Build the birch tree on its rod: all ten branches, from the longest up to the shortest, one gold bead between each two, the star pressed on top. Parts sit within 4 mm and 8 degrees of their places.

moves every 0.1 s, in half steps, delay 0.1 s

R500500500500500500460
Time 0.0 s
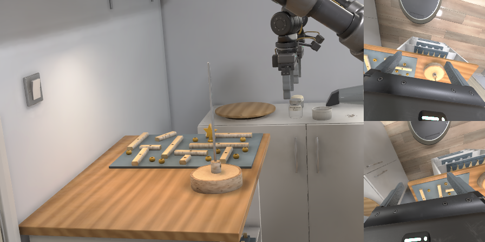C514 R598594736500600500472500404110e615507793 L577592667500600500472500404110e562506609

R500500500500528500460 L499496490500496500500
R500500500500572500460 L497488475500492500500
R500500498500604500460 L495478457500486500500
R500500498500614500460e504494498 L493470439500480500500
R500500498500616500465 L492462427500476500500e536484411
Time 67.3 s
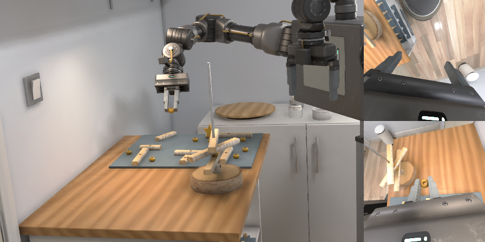C514 R486599688491571430401500512020e525547792 L576577584500600501564500423110e619499537

R533400453500480500500
R533400453500482500500
R535402454500482500500
R536402452500482500500
R538406448500484500500
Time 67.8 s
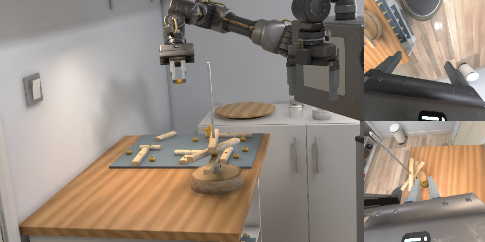C514 R495574677503571429400499496020e523533784 L576577584500600501564500423110e619499537

R541412442500486500500e493442453
R545422439500486500500e494446449
R543442438500488500500e493456453
R538468446
R528486461
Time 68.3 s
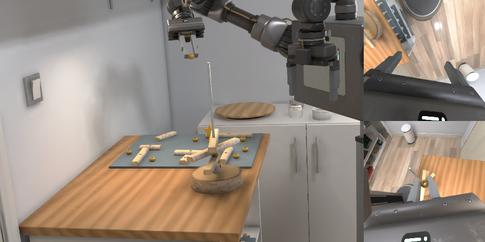C514 R507555661511571431401500484020e520518769 L576577584500600501564500423110e619499537

R519496476498498500500
hold
R502500498
hold
hold
hold
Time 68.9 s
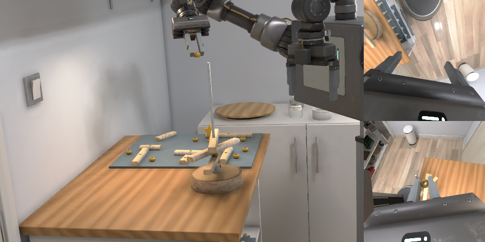C514 R509554658512571430401500483020e520518767 L576577584500600501564500423110e619499537

R511500489
R523500476
R532500467
R532502467
R527508475
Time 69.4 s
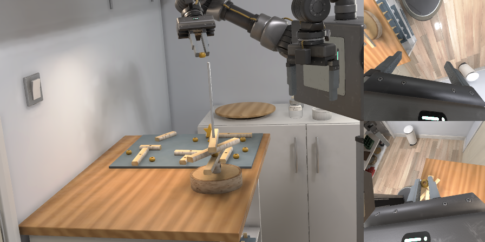C514 R515554652511571430401499483020e518516763 L576577584500600501564500423110e619499537

R518512484
R507518495
R502524500
R500536500
R500548500
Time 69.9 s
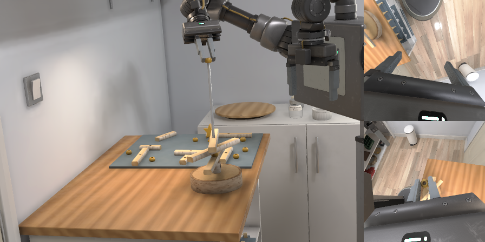C514 R517560650511571430401499483020e516519762 L576577584500600501564500423110e619499537

R500568500e486530502
R500584500e484536502
R500600502
R500612502
R498616500
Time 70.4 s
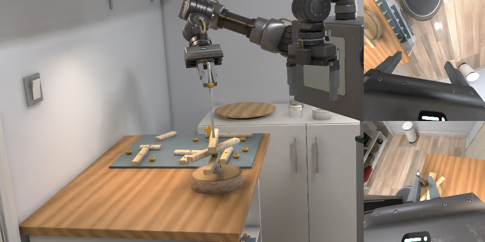C514 R517582650512571430401499483020e512530761 L576577584500600501564500423110e619499537

R500616500
R500610500e481564492
R500602500e485556492
R500582500e489548495
R500562502
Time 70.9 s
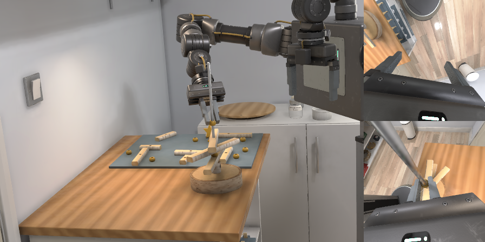C514 R517607650512571430401500483020e507543760 L576577584500600501564500423110e619499537

R500538502
R500522500
R500508500
hold
hold
